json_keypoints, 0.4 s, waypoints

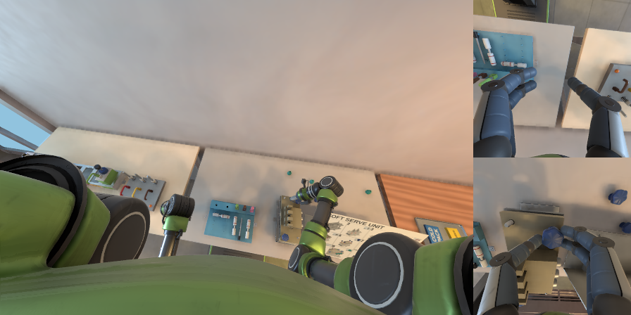R 391 -292 134, 0 -1 -100, 18 -98 1, 26, tips 0 -23 144, 12 21 146, -12 20 146. L 197 295 238, 0 0 -100, 0 100 0, 48, tips 0 33 145, 12 -32 146, -12 -32 147. Base. Camera 97 11 1022, 50 8 -86, 16 -99 0
{"right": {"points": [391.5, -290.7, 253.9, 387.1, -269.0, 133.8, 395.4, -314.1, 134.1], "thumb": [0.0, -22.6, 144.3], "index": [11.5, 21.2, 145.9], "middle": [-11.5, 19.7, 145.7]}, "left": {"points": [197.1, 295.4, 357.9, 197.4, 329.2, 237.8, 197.5, 261.0, 238.0], "thumb": [0.0, 33.3, 145.2], "index": [11.5, -32.0, 146.5], "middle": [-11.5, -32.1, 146.6]}, "base": [0.0, 0.0, 0.000]}

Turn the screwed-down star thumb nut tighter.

{"right": {"points": [391.1, -290.1, 254.1, 384.5, -256.6, 132.6, 397.8, -333.6, 135.8], "thumb": [0.0, -43.3, 144.8], "index": [11.5, 41.3, 146.4], "middle": [-11.5, 40.8, 146.1]}, "left": {"points": [197.5, 295.3, 357.8, 197.9, 329.2, 237.7, 198.0, 260.9, 237.8], "thumb": [0.0, 32.9, 145.2], "index": [11.5, -32.1, 146.4], "middle": [-11.5, -32.2, 146.5]}, "base": [-0.1, 0.0, 0.000]}
